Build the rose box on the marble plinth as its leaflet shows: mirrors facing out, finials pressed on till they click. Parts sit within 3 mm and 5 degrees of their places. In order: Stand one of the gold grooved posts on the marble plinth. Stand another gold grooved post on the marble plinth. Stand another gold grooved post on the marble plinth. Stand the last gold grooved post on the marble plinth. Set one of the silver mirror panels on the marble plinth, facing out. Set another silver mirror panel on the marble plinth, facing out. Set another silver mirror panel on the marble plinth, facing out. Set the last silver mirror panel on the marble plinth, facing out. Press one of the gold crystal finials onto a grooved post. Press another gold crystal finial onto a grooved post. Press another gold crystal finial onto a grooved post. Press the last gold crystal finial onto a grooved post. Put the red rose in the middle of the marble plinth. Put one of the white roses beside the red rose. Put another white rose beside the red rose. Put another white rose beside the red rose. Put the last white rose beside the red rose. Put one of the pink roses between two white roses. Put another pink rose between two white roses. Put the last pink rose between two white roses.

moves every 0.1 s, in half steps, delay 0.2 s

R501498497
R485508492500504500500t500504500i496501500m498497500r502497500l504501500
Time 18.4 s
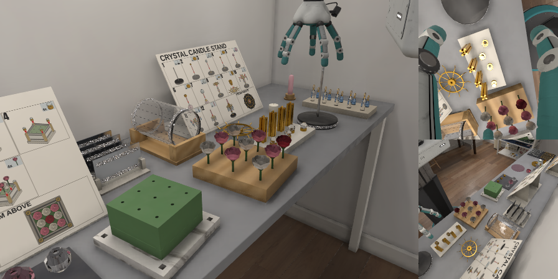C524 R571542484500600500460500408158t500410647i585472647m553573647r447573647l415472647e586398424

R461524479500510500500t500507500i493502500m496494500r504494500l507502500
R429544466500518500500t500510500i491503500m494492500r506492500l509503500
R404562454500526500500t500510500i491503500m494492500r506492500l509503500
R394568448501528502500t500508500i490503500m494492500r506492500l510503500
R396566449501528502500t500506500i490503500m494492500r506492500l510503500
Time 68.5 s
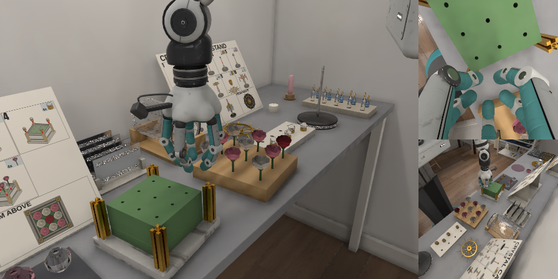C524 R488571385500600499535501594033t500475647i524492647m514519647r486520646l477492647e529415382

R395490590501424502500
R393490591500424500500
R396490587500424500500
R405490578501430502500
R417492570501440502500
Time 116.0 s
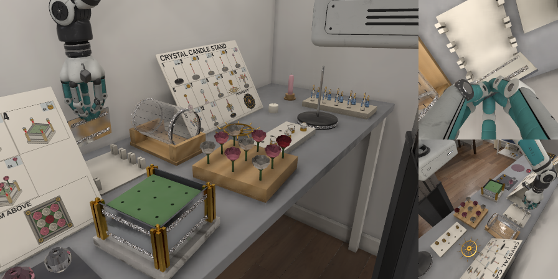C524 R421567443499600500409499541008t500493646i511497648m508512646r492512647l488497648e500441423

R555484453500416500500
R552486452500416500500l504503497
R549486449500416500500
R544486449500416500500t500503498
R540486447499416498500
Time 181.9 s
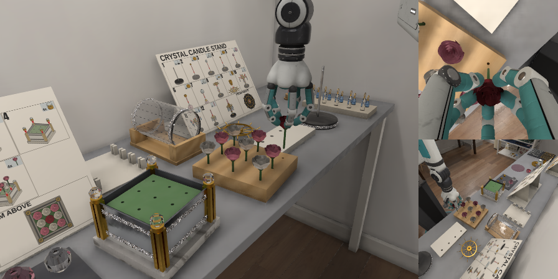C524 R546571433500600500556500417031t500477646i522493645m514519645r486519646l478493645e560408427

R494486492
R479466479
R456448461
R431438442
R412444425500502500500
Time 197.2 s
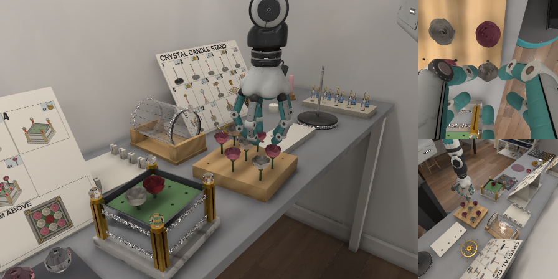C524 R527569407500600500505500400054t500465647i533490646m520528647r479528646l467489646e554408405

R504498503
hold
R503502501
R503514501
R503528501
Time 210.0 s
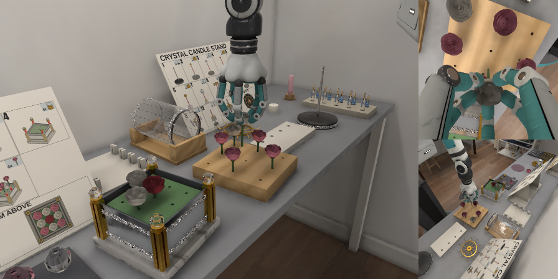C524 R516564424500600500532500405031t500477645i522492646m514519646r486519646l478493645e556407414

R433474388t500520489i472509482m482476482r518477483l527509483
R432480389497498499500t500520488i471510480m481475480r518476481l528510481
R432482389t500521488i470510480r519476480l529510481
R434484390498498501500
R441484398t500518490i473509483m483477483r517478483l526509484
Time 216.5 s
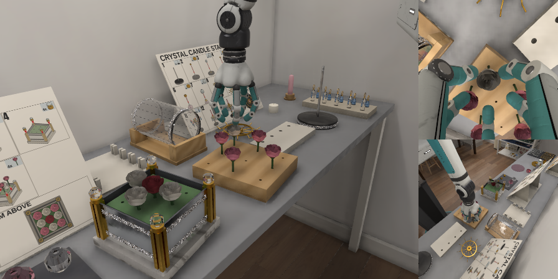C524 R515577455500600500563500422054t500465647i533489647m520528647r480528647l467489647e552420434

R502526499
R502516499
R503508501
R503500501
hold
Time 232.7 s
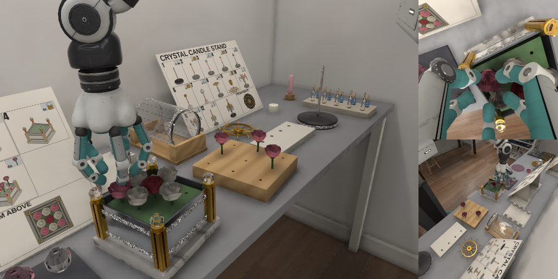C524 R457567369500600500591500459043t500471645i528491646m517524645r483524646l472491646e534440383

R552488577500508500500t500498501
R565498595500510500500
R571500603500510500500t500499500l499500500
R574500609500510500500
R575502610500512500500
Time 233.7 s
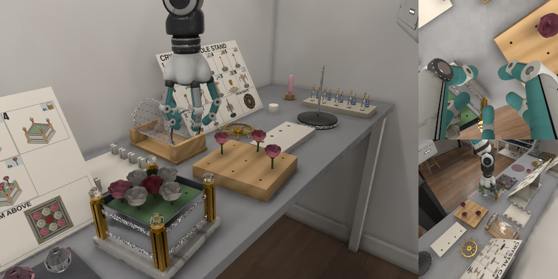C524 R489563417499600500583500444053t500465646i533490647m520528646r480528646l467489647e546417407

R560502586501508497500
R545512565502506499500
R531528545502504499500
R519532524
R509524509
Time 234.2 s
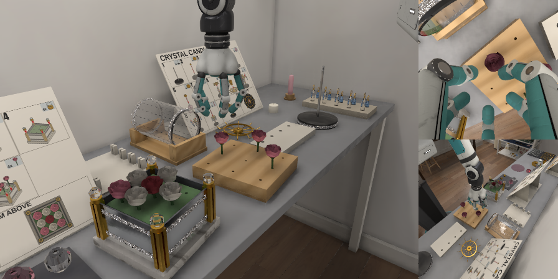C524 R504565440500600500578500437053t500465646i533490647m520528646r480528646l467489647e552414422

R503512501
R502502499500502500500
hold
hold
R503514501
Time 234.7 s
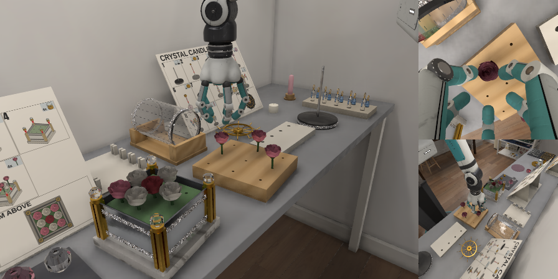C524 R505570442500600500577500437053t500465646i533490647m520528646r480528646l467489647e550417424

R503530501
R503540501
R503542501
R504540500501500502500
R503534501
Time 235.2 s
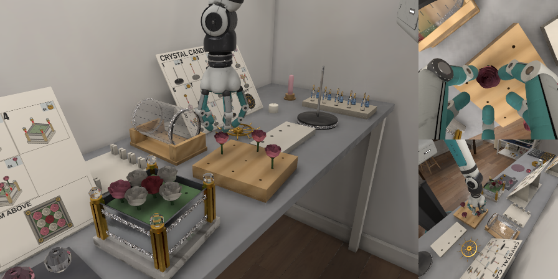C524 R506577442501600500577499436053t500465646i533490647m520528646r480528646l467489647e547421426

R503524501
R503516501
R503508501
hold
hold
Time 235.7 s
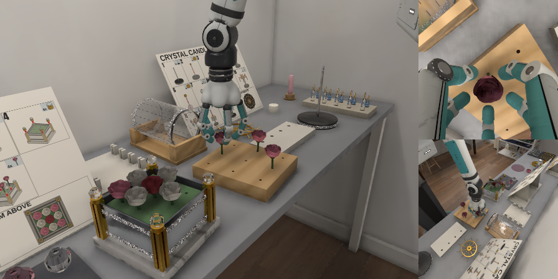C524 R506584442500600500577500437053t500465646i533490647m520528646r480528646l467489647e544428427

Rt500501500i498500500r501499500l502500500
Rt500505500i495501500m498497500r503496500l505501500
Rt500508500i492502500m496494500r505494500l508502500
Rt500510500i495502500m494492501r506492500l510503500
Rt500505500i495502500m498497500r503496500l505502500
Rt500504500i495502500m497496500r503496500l504502500
Rt500504498i493502497m496494497r503495497l506502497
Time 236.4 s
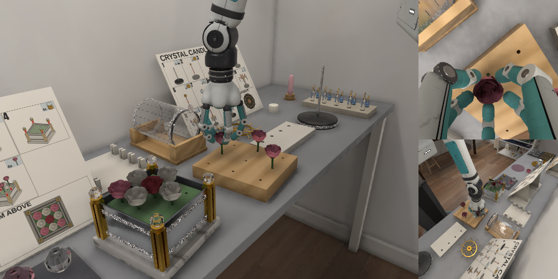C524 R506585442500600500577500436040t500473646i527491647m517523647r484522647l474491647e543428427

Rt500514493i481506490m488483490r511484490l519506490
R503492501t500521488i472509481m482475481r518476481l529509481
R503466501i473509483m483477483r517477483l527509483
R503440501l526509483
R503436501i473509482m483477482r517477482l527509482
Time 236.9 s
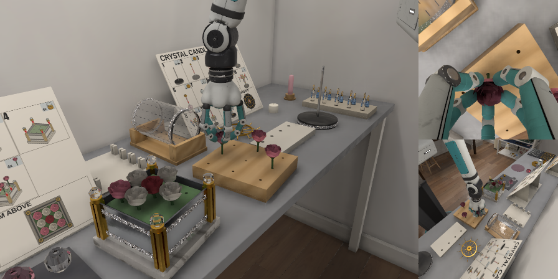C524 R506584442500600500577500436031t500477646i523492646m514519646r486519645l479493646e544428427

R502450499t500520488m483476482
R502474499
R501492502
Rt500521488i471509481m483475481r518476481l529510481
Rt500521487i471509480m482474480r519475480l529510480
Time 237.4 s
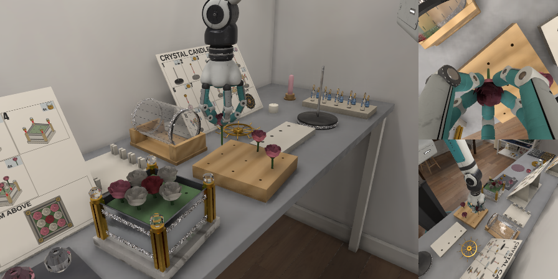C524 R506571442500600500577501436030t500477645i522493645m514519645r486519645l479493645e549418425

R501496497
R495488476500494500500i471510480
R485480452500490500500
R473470422500484500500
R466464399500480500500t500522487i470510479m482473479r519474479l530510479
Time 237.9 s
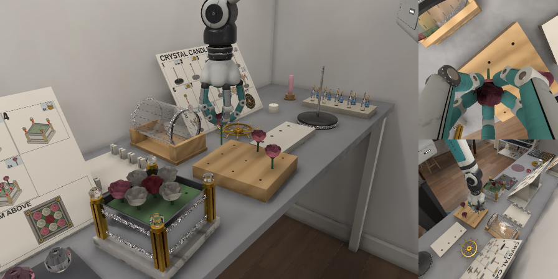C524 R505571441500600500577500437030t500478645i522493645m514519645r486519645l479493645e549417423

R461458385500478500500
R460456384498476501500
R461456385498476501500
R461458385498478501500
R461458385497478499500
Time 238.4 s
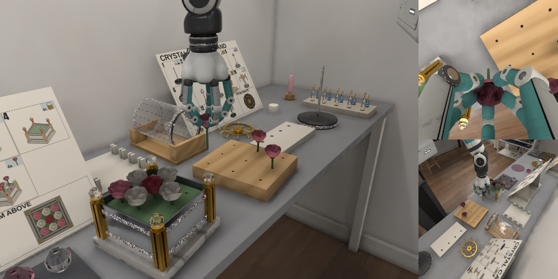C524 R495561413500600501588500453030t500478645i522493645m514519645r486519645l479493645e550412406

R458460384497476499500
R458468383498476501500
R459478382500478500500
R464488391500478500500
R469498406498480501500t500521487i471510480r519475479
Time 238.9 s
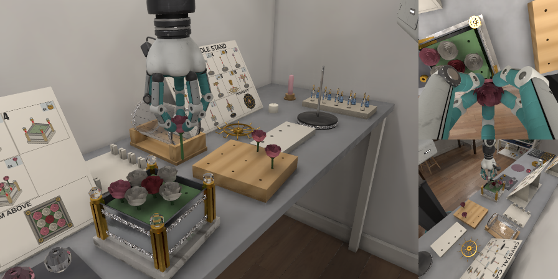C524 R483551381500600500596500474030t500478645i522493645m514519645r486519645l479493645e550412390

R477516431498486501500
R485532456498492501500
R494542479498496501500
R501542493
R504526503t500522487i470510479
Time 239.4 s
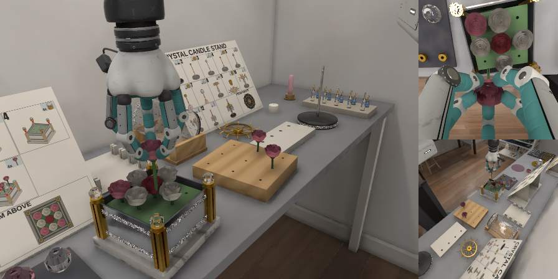C524 R475554358500600501599500489030t500478645i522493645m514519645r487519645l479493645e546420379

R504506503
hold
hold
R501514502
R499530503
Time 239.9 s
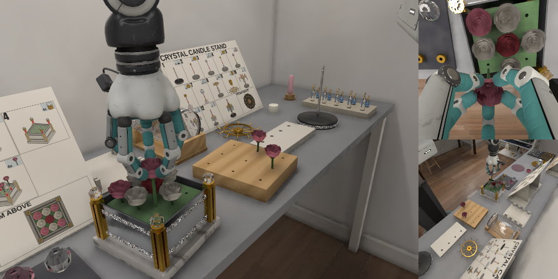C524 R475560357500600500599500489030t500478645i522493645m514519645r487519645l479493645e544424378

R501530502
R503518501
hold
hold
R503498501
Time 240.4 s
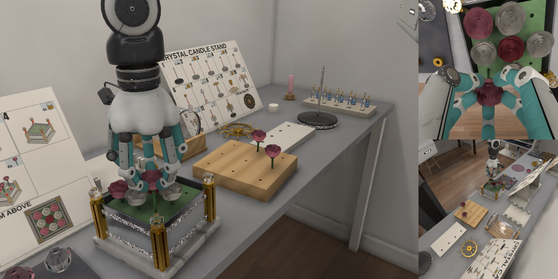C524 R474566357500600500599500489030t500478645i522493645m514519645r487519645l479493645e541428377

hold
R503502501
R503518501
R503534501t500516491i477508486m486479485r515480486l523508486
R503534501t500506497i492503496m495492496r506493496l508503496
R503522501t500499500i500500501m500500501r500500501l500500501
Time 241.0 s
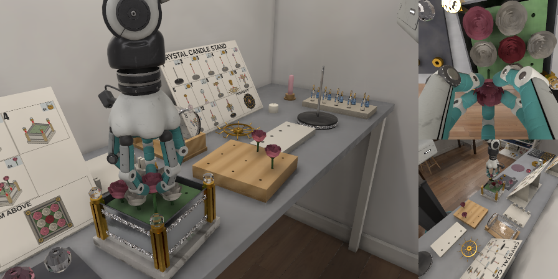C524 R475568357500600500599500489030t500478645i522493645m514519645r487519645l479493645e540429377

R504510503i501500500m500501500r499500500l499500500
Rr500500499
Rt500499500i500500499m500500499r500500499l500500499
Rt500497500i502499499m501501499r499502499l498499499
Rt500494501i504498500m503503500r497504500l494498500
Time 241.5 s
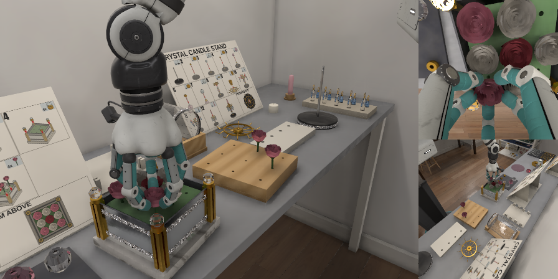C524 R475573357500600500599500489035t500476645i525492646m515522646r485521646l477493646e539433376

Rt500491501i505498500m504504500r496505500l493497500
Rt500490502i504499501m505505501r497503501l495498501
Rt500490502
R501498502t500490503m504503501
R502478504
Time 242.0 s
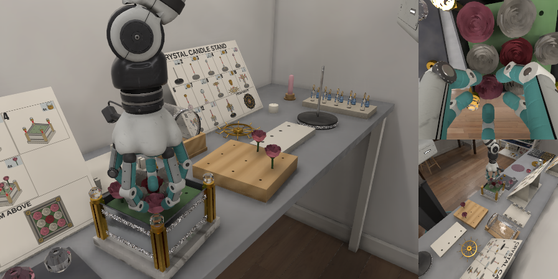C524 R475573357500600500599500489044t500472644i529490646m517525646r482525646l471490646e539433376

R503450505t500490502i503499500m505504501r499503500l497499500
R512440512500502500500t500497500m501502500r498503500
R528450524500506500500t500502499m500501500
R549470545500512500500t500504499m499499500
R566488566500518500500m499499500
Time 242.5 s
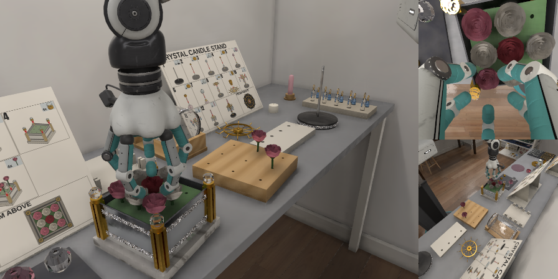C524 R475565359500600500599500489057t500460647i532490646m522529647r480527646l468489646e542427378

R581500583500522500500t500502500
R590502592500524500500
R594500594500524500500
R595500593501524497500
R595502593501526497500
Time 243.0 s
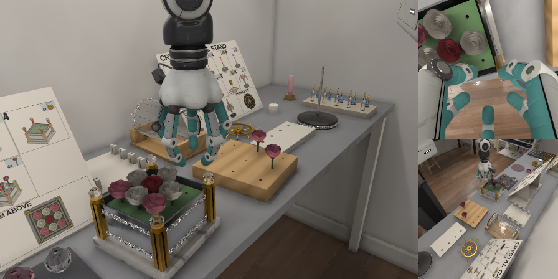C524 R493562377499600500596501472055t500465646i533490646m521528646r479528646l467489646e549414387

R593502594502526499500
R593502594500524500500
R593502593500524500500
R585502585502522499500
R574502573502520499500
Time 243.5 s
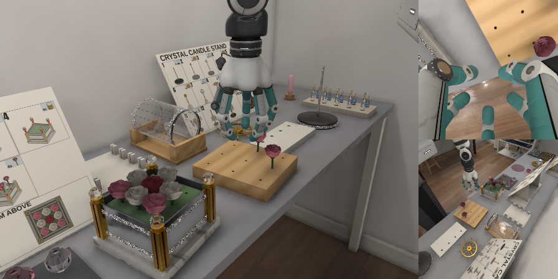C524 R518563402500600499587500450054t500465646i533490646m521528646r479528646l467489646e556405401

R555514553502514499500
R537530535502508499500
R519532520502504499500
R508522507500502500500
R503510501
